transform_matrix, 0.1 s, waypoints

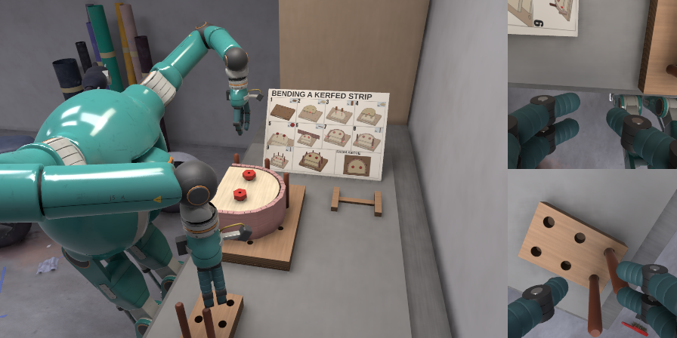R 454 -360 195, 0 0 -100, 51 -86 0, 38, tips 0 -28 145, 12 27 147, -12 27 147. L 322 293 200, 0 0 -100, 1 -100 0, 21, tips 0 20 146, 12 -18 147, -12 -18 147. Base. Camera 675 -774 739, -24 81 -53, 97 25 -6
right matrix: 0.861 0.508 -0.005 0.454 0.508 -0.861 -0.002 -0.360 -0.005 -0.001 -1.000 0.195; gripper: 0.038; thumb: 0.000 -0.028 0.145; index: 0.012 0.027 0.147; middle: -0.012 0.027 0.147
left matrix: 1.000 0.010 -0.003 0.322 0.010 -1.000 0.002 0.293 -0.003 -0.002 -1.000 0.200; gripper: 0.021; thumb: 0.000 0.020 0.146; index: 0.012 -0.018 0.147; middle: -0.012 -0.018 0.147
base: 0.000 0.000 0.000

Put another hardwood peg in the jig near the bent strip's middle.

right matrix: 0.862 0.508 -0.007 0.450 0.508 -0.862 -0.003 -0.391 -0.007 0.000 -1.000 0.195; gripper: 0.037; middle: -0.012 0.027 0.146
left matrix: 1.000 0.010 -0.009 0.322 0.010 -1.000 0.002 0.293 -0.009 -0.002 -1.000 0.200; thumb: 0.000 0.021 0.145; middle: -0.012 -0.019 0.147
